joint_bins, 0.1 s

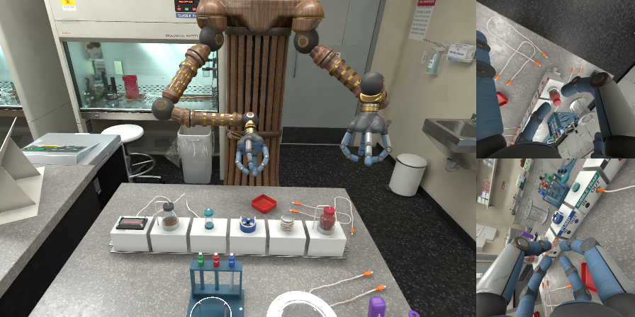R joints 43 52 -123 123 -23 -88 -72, 620 -20 211, 90 5 -44, -44 27 -86, 30, tips 0 -25 179, 25 0 179, 0 25 179, -25 0 179. L joints 64 56 -72 110 51 -98 -78, 719 383 315, 34 -2 -94, 29 95 9, 35, tips 0 28 162, 146 0 158, 0 -27 162, -146 0 157. Torso joints 491. Base. Camera 1657 -65 812, -88 -2 -47, -3 100 2

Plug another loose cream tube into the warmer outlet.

128 128 128 128 128 128 128 40 128 128 128 128 128 128 128 128 128 128 128 128 121 129 127 112 129 130 123 47 128 128 128 128 128 128 128 128 128 128 128 128 128 128 128 128
